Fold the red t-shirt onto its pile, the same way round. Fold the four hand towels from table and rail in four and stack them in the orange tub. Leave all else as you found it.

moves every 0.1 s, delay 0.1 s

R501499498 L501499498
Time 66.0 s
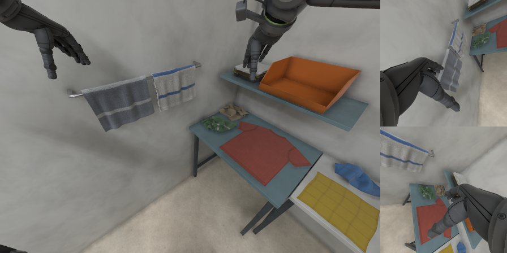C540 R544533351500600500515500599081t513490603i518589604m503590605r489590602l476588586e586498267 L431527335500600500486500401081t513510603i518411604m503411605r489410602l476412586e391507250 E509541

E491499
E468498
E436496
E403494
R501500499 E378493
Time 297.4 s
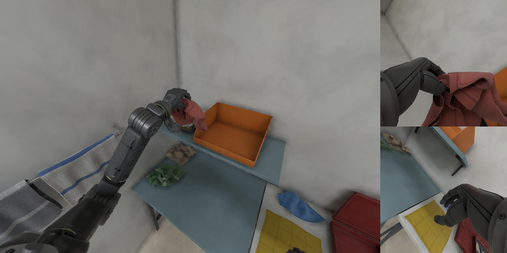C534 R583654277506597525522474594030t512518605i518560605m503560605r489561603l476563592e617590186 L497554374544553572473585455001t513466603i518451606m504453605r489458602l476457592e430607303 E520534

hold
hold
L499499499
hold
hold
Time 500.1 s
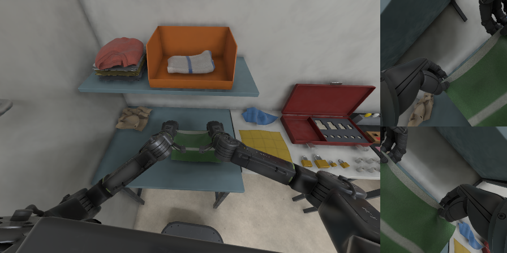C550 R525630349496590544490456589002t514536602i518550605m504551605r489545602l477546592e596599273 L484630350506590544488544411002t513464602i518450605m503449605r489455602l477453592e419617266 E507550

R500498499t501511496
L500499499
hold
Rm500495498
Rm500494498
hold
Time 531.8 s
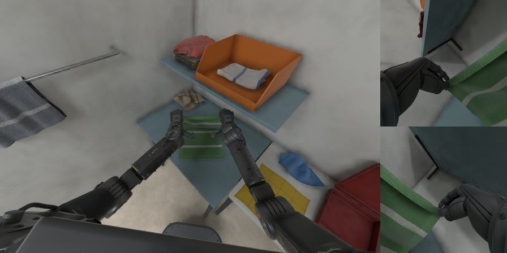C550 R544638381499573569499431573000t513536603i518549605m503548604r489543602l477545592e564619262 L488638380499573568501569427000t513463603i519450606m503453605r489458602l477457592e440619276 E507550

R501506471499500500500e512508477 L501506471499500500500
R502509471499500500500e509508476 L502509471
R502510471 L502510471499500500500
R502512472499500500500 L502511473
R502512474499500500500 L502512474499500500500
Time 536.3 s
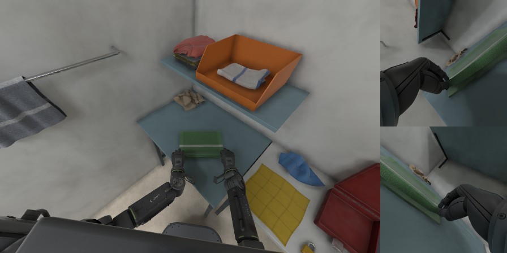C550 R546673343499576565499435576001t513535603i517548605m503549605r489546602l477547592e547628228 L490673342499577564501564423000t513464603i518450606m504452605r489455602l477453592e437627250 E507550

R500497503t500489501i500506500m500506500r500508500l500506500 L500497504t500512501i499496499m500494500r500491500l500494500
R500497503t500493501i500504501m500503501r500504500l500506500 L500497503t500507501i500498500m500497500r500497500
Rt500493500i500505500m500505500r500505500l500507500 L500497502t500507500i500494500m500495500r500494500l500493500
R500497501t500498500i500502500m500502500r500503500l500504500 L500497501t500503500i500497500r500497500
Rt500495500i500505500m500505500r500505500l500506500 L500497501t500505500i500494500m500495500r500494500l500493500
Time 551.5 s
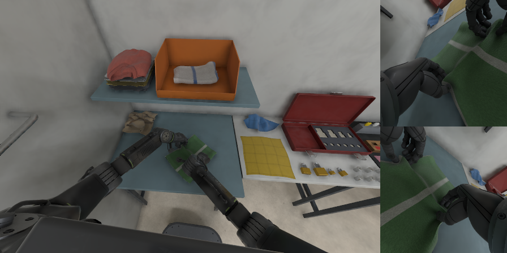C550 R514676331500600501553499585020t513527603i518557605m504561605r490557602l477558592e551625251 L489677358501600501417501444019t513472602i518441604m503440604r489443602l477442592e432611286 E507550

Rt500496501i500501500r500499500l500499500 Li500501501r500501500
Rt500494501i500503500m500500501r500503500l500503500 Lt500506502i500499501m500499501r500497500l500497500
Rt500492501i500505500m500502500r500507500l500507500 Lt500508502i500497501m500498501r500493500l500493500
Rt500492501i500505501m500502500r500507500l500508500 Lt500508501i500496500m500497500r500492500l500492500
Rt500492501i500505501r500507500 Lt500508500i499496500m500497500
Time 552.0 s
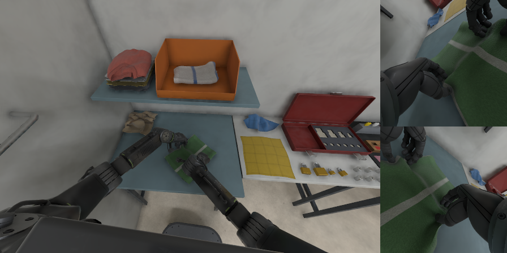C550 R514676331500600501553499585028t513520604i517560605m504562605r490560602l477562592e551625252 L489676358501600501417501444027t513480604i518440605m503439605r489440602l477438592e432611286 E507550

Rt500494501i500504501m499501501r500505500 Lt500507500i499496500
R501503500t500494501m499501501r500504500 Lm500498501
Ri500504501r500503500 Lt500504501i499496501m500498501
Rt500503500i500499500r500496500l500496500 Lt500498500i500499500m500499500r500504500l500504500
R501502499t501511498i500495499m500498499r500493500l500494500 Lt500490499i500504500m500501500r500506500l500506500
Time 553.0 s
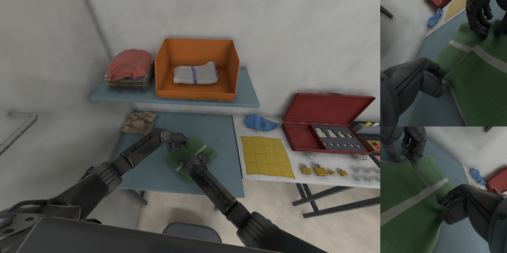C550 R514676331500600501553499585011t514533601i517554604m503560604r490556602l477558592e550625251 L489677358501600501417501444011t514467601i518444604m503443604r489444602l477443592e432611286 E507550

Rt501506499m500495500r500497500l500497500 L499502498t500495499i500508499m500503500
Rt500507498i500493498m500494499r500497500l500497500 Lt500495499m500503500r500502500l500502500
R501503498r500497500l500497500 Lt500494498i500508498r500502500l500502500
Rt500507497i500493498m500494499r500497500 L499503499t500493498i499509498m500504499r500503500l500503500
Rl500498500
Rt500508497r500498500
L499503499t500492498i500509498m500504500r500501500l500501500
Ri499493498m500495499r500498500 Lm500504499r500501500
Lt500492497l500501500
Lt500491497i499510497m500505499r500502500l500502500
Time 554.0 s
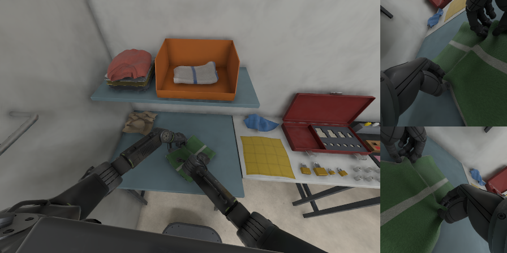C550 R514676331500600501553499585008t514534602i517552604m503557605r490551602l476552592e551625252 L489677358501600501417501444007t514466602i518446605m503446605r489451602l476449592e432611286 E507550

Ri500492498m500495499
L499502498
Rl501499500 Li500511497r500501500l500501500
Rm500494499 L499503499m501505498
Rt500509497 Lt500491496
R500502498r500498500l500499500 Lr500501500
hold
Ri500492497
Rm500494498
R501503498t501510496
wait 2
R501500498 L499500498
R501494498e499491500 L499494498e501491500
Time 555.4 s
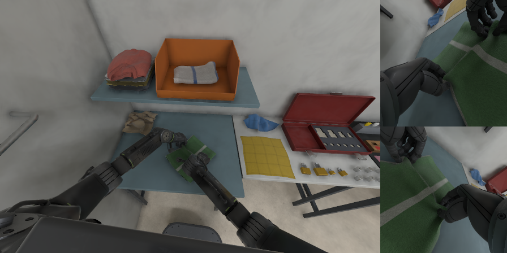C550 R514676331500600501553499585007t514534602i518552605m503555605r490549603l477550592e551625252 L489676358501600501417501444006t515466602i518447605m504447605r489453602l476451592e432611286 E507550

R501484498e499482501 L499484498e501482500
R500475499i499491498l500499500e499474501 L499475499e501474501
R500469499e500471501 L500469499m500503499l500501500e500471501
R500469498m500496499r500499500e500471501 L501468498e500471501
R501474499t500511496r500498500l500499500e499471501 L501473499e503472501
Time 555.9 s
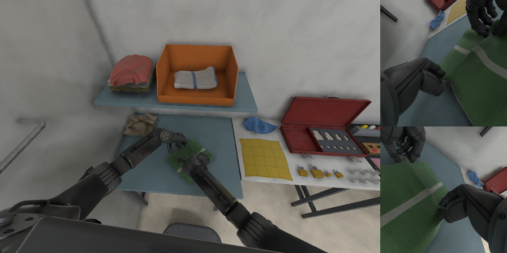C550 R514676330500600500553500585006t514534602i518551605m503553604r490549603l477550592e551625251 L489676357500600500417500444005t515466602i518447605m504450604r489453602l476451592e431611285 E507550

R501484499i500491497m500496499e499479501 Le503480501
L500492499
Ri500490497m500495499l500499500
R500498499t501512496 Li499511497
Lt500490497
Ri499490496m501495498r500498500l500499500 Lt500490496
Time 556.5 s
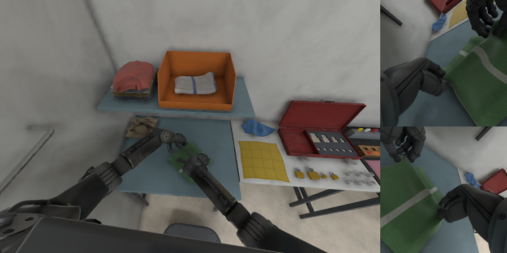C550 R514677330500600500553500585005t514534603i518551606m503552605r490547603l477548592e551625251 L489677357500600500417500444005t514466602i518448606m504450604r489453602l476452592e432611285 E507550

Rt500513495i499489496 Lt500489496m500503500r500501500l501501500
Rl500499500 Li499511496
R501495498501499499500 L501495497501499499500
R502489497503498498500 L500489495502498498500t500488495i499512496r500501500l500501500
R503482495505496497500 L499482492504495495500m500503498
R504477494507494496500 L499476490505494493500
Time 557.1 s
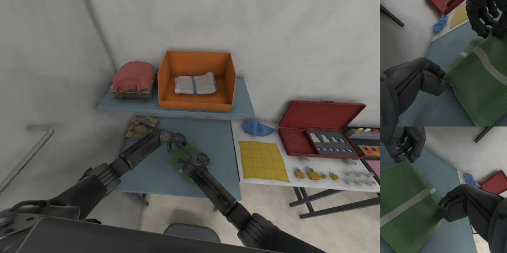C550 R515675330501600502552498586005t514534603i518551606m504552605r490545603l477547592e551625250 L489676356501600502418502443004t514466602i518448606m504451605r489454602l477453592e431612284 E507550

R504474494509493495500e511503488 L499473488506493492500
R505474495509493495500e508504485 L499473487506492492500m500503499
R506477496509493495500e508503485 L499476487506491492500
R507479497509492496500 L499479487507491493500
R507482498509491496500 L499482487507490493500
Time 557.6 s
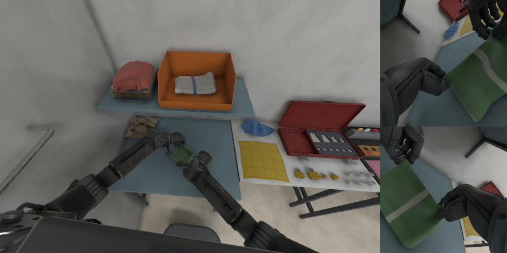C550 R517665329507599515542484589004t515534603i518551606m504552605r490545603l477547592e556626244 L489665352512599511427516434004t513465602i518448606m503450605r489455602l477453592e422614274 E507550

R506484498508491497500 L499484487506490494500
R505489499m500495498 L499489490
R503494499503496499500 L500493493502496498500
hold
L500498498501499500500
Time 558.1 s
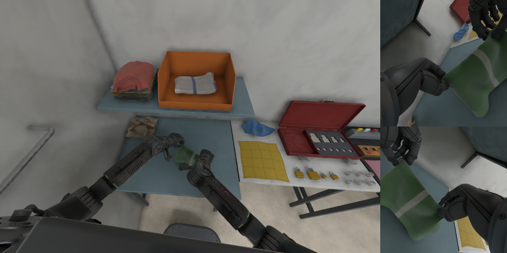C550 R518661329508597522534476591004t515535603i518551606m503552605r490545603l477547592e560627243 L488661349516597518434524429004t513465602i518448606m503450605r489455602l477453592e420617268 E507550

L500499499
hold
hold
hold
hold
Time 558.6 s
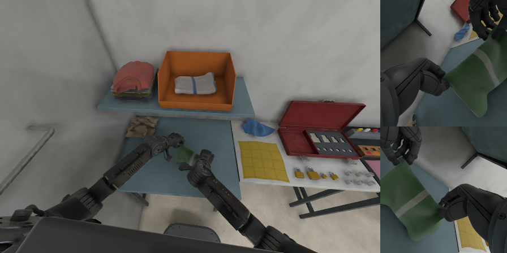C550 R519661329508597523534476591004t515535603i518551606m503552605r490545603l477547592e561627243 L488661349516597518434524429004t513465602i518448606m503450605r489455602l477453592e420617267 E507550

hold
hold
hold
R502496498503497500500 L500496495502497498500
R504492498505494499500 L499493491503493496500
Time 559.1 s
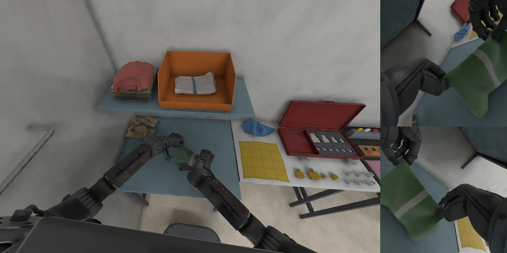C550 R519661329508597523533475591004t515535603i518551606m503552605r490545603l477547592e561627242 L488661349516597519435525428004t513465602i518448606m503450605r489455602l477453592e420617266 E507550

R506489499507492498500 L499490487505490495500
R508488500508491498500 L499489487506489495500
R507488501508490498500 L499488487506489495500
R507488501508490498500 L499488489506489495500
R506488501508490498500 L499487490507489496500t502489496
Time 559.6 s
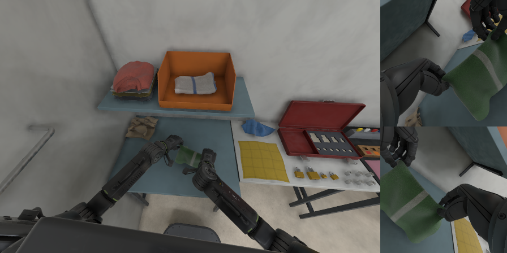C550 R521657330507594534521466592004t515535603i518551606m503551605r490545603l477547592e568626241 L488657345519594528447534422004t512465602i518448606m503450605r489455602l477453592e423622255 E507550

R505487502508491499500 L499487491507489496500
R504486503508491499500 L499486491507489497500
R504486503507491499500 L499487491507489497500r500501500
R503490502 L499490494
R502494501503496500500 L500494496
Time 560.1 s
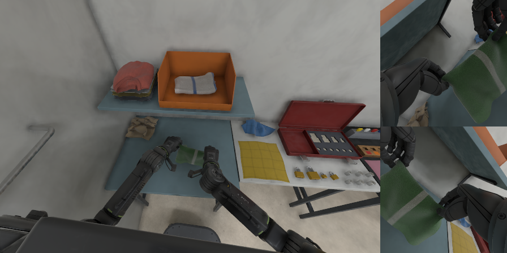C550 R522652331504590543510457590004t516535603i518551606m503551605r490545603l477547592e574625240 L487652342519590538460543419004t512464602i518447606m503449605r489455602l477453592e429625245 E507550

L500497498502498500500
Rl500499500
hold
hold
hold
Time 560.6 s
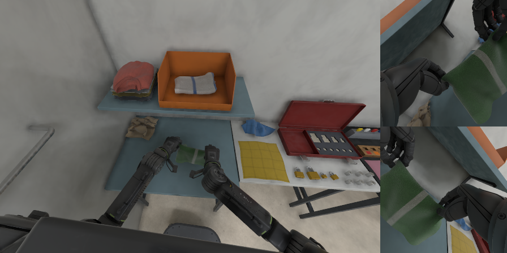C550 R522651332503590544508456589004t516535603i518551606m503551605r490545603l477546592e576624240 L487651342518590541462544419004t512464602i518447606m503449605r489455602l477453592e432626242 E507550

hold
hold
hold
hold
hold
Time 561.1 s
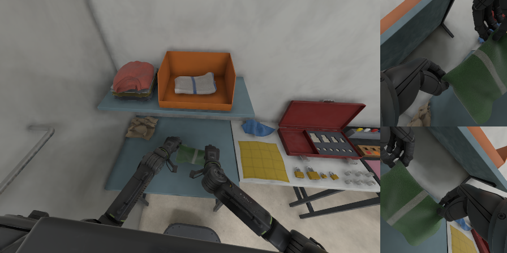C550 R522651332503590544508456589004t516535603i518551606m503551605r490545603l477546592e576624240 L487651342518590541462544419004t512464602i518447606m503449605r489455602l477453592e432626242 E507550

R501495501503498500500 L500495497502496499500
R502491503505495499500 L500491495504493498500e514503485
R503487506507492499500 L500487493506490497500e516503480
R504486507508491499500 L500486493507489497500e516502480
R504485508508491500500 L501485493508489497500e518502480
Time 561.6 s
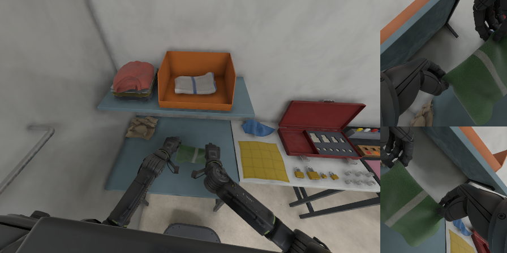C550 R523648333501587549503451587004t516535603i518551606m503551605r490545603l477546592e578623241 L487648341517587545469548418004t512464602i518447606m503449605r489455602l477453592e435627238 E507550

R503485508508491500500 L501485494508489498500e519502482
R502487507507492500500 L501486495507491498500e517501485
R502489505506493500500 L500489496505493498500e514500488
R501493503 Le510500493
Rm500495498 L500496498502497499500
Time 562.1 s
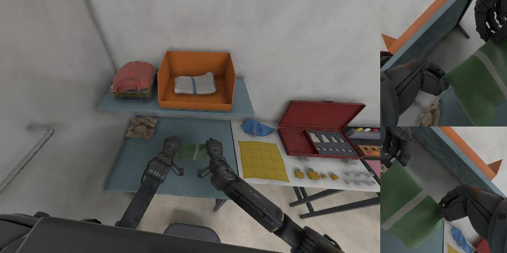C550 R524643337495582557493443582004t516535603i518552606m503551605r490545603l477546592e585621243 L487643340513582555481557420004t511464602i518447606m503449606r489455602l477453592e442627231 E507550

R500498500
hold
Ri499488496
hold
hold
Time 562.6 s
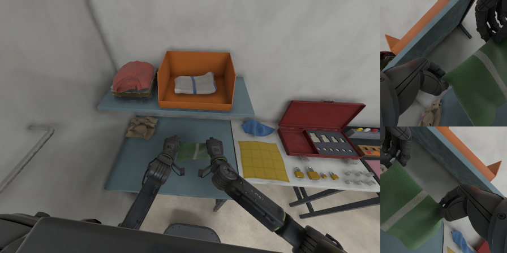C550 R524642337495582557493442581003t516535603i518551606m503551605r490545603l477546592e585620243 L487642340512582556483557420004t511464602i518447606m503448606r489455602l477453592e444627230 E507550

Rt499512495
Rr500499499 L499500499
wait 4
R500497499 L499497499
R500490499e501490503 L499490499e496491503
R500481499e501481503 L500481499e496482503
R499473499e501474502 L500473499e497475502
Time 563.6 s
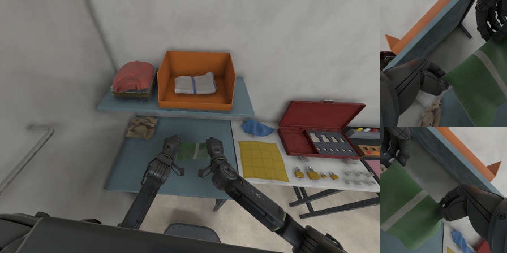C550 R524642337495582557493442581003t516535603i518551606m503551605r490544602l477546592e586619243 L487642340512582556483557420004t511464602i518447606m503448606r489455602l477453592e442626230 E507550

R499471499e500472502 L500471499e499472501
R499473499e499472501 L499473499e500472500
R500481499e499479500 L500481499e500478500
Le501487500
L500496499
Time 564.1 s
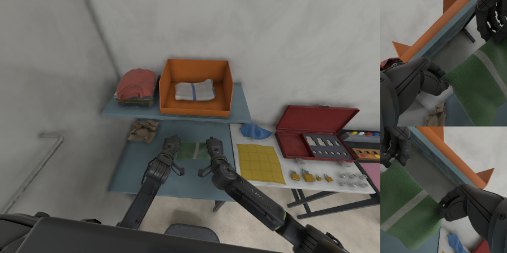C550 R524642337495582558493442581003t516535603i518551606m503551605r490544602l477546592e586620243 L487642340512582556483558420004t511464602i518447606m503448606r489455602l477453592e442627230 E507550

hold
hold
hold
hold
hold
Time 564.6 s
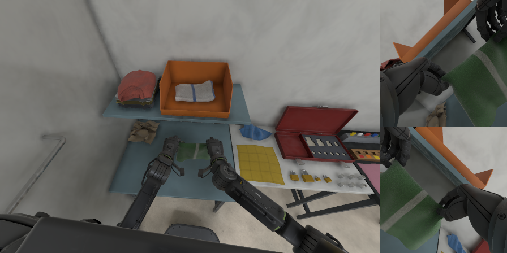C550 R524643337495582557493442581003t516535603i518551606m503551605r490544602l477546592e585620243 L487643340512582556483557420004t511464602i518447606m503448606r489455602l477453592e442627230 E507550

hold
hold
hold
hold
hold
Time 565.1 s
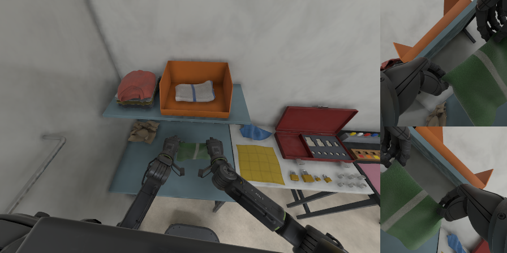C550 R524643337495582557493442581003t516535603i518551606m503551605r490544602l477546592e585620243 L487643340512582556483557420004t511464602i518447606m503448606r489455602l477453592e442627230 E507550

hold
R499491500501500500500 L499491500501500500500e494500504
R499481500503500500500 L500481500503500500500e488500508
R500467502505500500500 L500468502505500499500e481499514
R500457503507501500500 L500457503507500498500e482499516
